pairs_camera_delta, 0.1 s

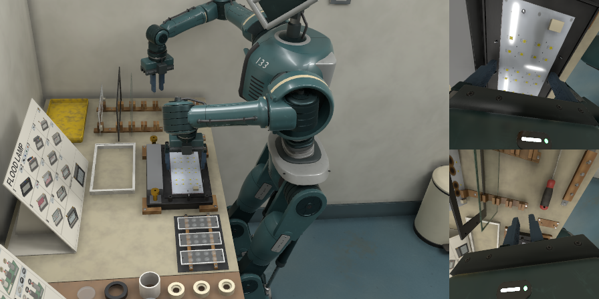R -249 -230 1887, -8 80 59, 83 -28 48, 20. L -134 54 1741, -7 81 59, 99 -2 14, 108. Base. Camera 1124, 7 -80 -59

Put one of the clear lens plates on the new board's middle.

R: position x=+0 y=+0 z=+0 | L: position x=+0 y=-3 z=-2 rotation rx=+0.1 ry=+0.2 rz=-0.2 grip=+2 | base forward=+0 left=+0 turn_left=+0.0
